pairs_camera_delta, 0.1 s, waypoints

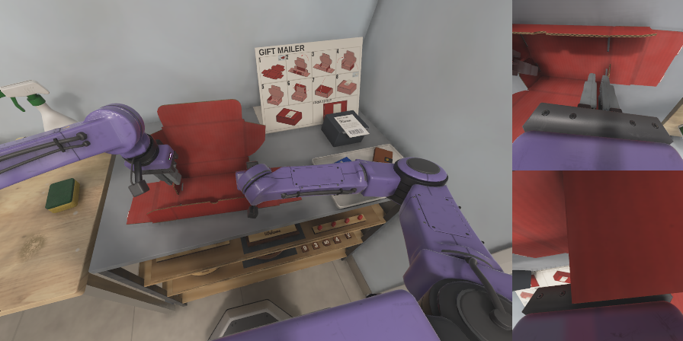R -18 13 658, -11 -9 99, -99 12 -10, 7. L -222 22 550, 14 47 87, -99 6 12, 11. Base. Head -12 51. Camera 549, 0 -63 -78

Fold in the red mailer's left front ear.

R: position x=+0 y=+1 z=+2 rotation rx=+0.4 ry=-0.3 rz=+0.1 grip=-6 | L: position x=-13 y=+57 z=-44 rotation rx=-5.6 ry=+17.0 rz=+36.5 grip=+11 | base forward=+0 left=+0 turn_left=+0.0 | head pan=+0.2 tilt=+0.0
